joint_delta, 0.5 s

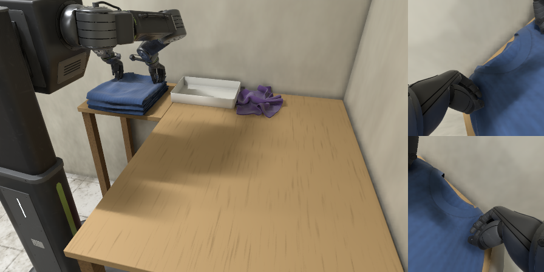R joints 83 17 -116 72 55 -45 74, 622 -62 62, -6 0 -100, 99 9 -6, 5, tips 13 31 105, 18 48 105, 4 48 105, -11 49 102, -23 50 92. L joints 86 26 -121 82 51 -47 86, 605 130 63, -7 -1 -100, -99 -8 7, 5, tips 13 -30 105, 18 -48 105, 3 -48 105, -10 -49 102, -23 -51 92. Torso joints 776. Base. Camera -588 -723 612, 80 27 -54, 32 -95 0

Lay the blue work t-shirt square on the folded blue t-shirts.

R494490503473514508480501t500500500i500501501m500500500r500500500l500501500 L495492502476512510484501t500500499i500499500m500500500r500500500l500500500
